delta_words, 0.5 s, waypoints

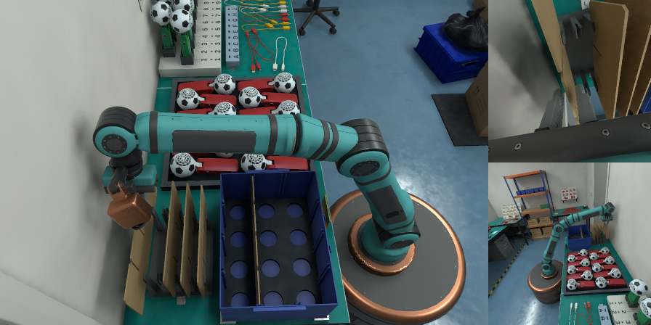R -258 778 382, 1 95 -31, 100 0 3, 20. Base. Camera 1014, 0 83 55, 100 0 0

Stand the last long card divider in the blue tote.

R right 0 close 20 B500500500
